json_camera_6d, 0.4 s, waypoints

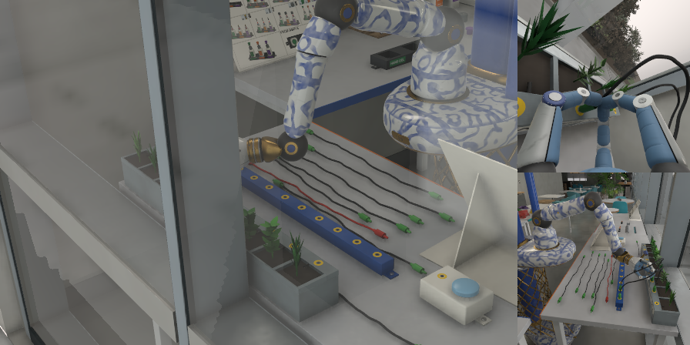R -168 -31 1973, -98 13 14, -3 -84 54, 0, tips 0 -11 133, 1 3 133, -8 4 133. Base. Camera 1013, -5 -88 -47
{"arm": {"position": [-0.168, -0.031, 1.973], "rotation": [-0.186, -0.523, -0.832, -0.033, -0.843, 0.538], "gripper": 0.000, "thumb": [0.000, -0.011, 0.133], "index": [0.001, 0.003, 0.133], "middle": [-0.008, 0.004, 0.133]}, "base": [0.000, 0.000, 0.000]}

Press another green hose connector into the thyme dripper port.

{"arm": {"position": [-0.167, -0.021, 1.980], "rotation": [-0.189, -0.519, -0.834, -0.036, -0.845, 0.534], "gripper": 0.010, "thumb": [0.000, 0.004, 0.122], "index": [-0.018, -0.010, 0.113], "middle": [0.010, -0.006, 0.116]}, "base": [0.000, 0.000, 0.000]}
